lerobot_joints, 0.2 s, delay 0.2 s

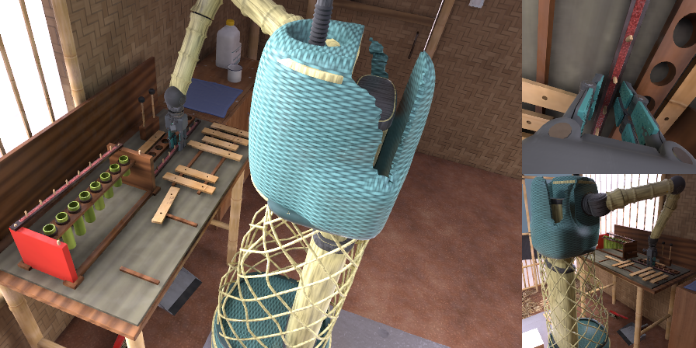R joints 111 33 19 114 83 30 -17, 596 -286 34, -1 -1 -100, 100 -1 0, 31. Torso joints 828. Base. Camera -58 1007 1084, 16 -75 -64, -95 -28 10
{"j1.pos": 110.7, "j2.pos": 33.3, "j3.pos": 19.2, "j4.pos": 113.9, "j5.pos": 83.2, "j6.pos": 30.1, "j7.pos": -16.8, "grip.pos": 27, "t1.pos": 828.2, "forward.pos": 0.0, "left.pos": 0.0, "turn_left.pos": 0.0}

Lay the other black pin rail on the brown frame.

{"j1.pos": 110.7, "j2.pos": 33.3, "j3.pos": 19.2, "j4.pos": 113.9, "j5.pos": 83.3, "j6.pos": 30.1, "j7.pos": -17.0, "grip.pos": 13, "t1.pos": 828.2, "forward.pos": 0.0, "left.pos": 0.0, "turn_left.pos": 0.0}
